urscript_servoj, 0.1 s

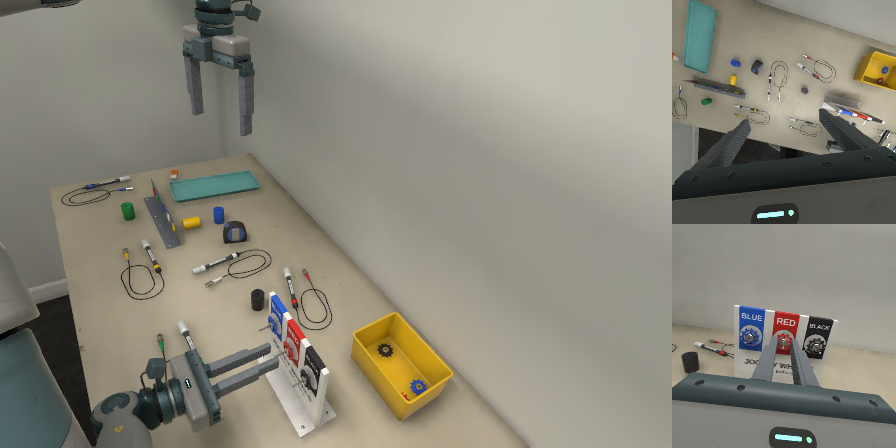R joints -10 42 -60 114 -78 -87 -72, 403 -331 156, 92 -40 -5, -40 -92 0, 24. L joints 98 11 -84 88 -83 97 -103, 602 -26 489, 0 0 -100, 0 -100 0, 128. Torso joints 925. Base. Camera 56 -619 830, 71 37 -60, 54 -83 12
servoj([-0.1817, 0.7331, -1.0476, 1.9838, -1.3535, -1.5226, -1.2539]) # right
rq_move(206) # right
servoj([1.7091, 0.2006, -1.4736, 1.5322, -1.4408, 1.7000, -1.7950]) # left
rq_move(0) # left
set_torso([0.925])
set_base([0.000, 0.000, 0.0000])

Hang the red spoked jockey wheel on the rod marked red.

servoj([-0.2325, 0.7746, -1.0613, 2.2104, -1.2399, -1.5696, -1.4134]) # right
servoj([1.7095, 0.2002, -1.4735, 1.5309, -1.4406, 1.7004, -1.7959]) # left
set_base([0.000, 0.000, -0.0002])
